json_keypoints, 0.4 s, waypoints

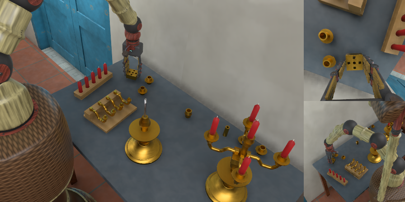R 670 190 784, 0 0 -100, -50 86 0, 53. Base. Camera -22 -741 1700, 48 53 -70, 77 -64 4
{"arm": {"points": [670.2, 190.6, 903.7, 688.5, 158.7, 783.7, 651.5, 222.0, 783.6]}, "base": [0.0, 0.0, 0.000]}

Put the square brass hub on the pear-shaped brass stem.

{"arm": {"points": [606.1, 81.5, 998.0, 617.1, 51.5, 878.0, 592.2, 110.2, 878.0]}}
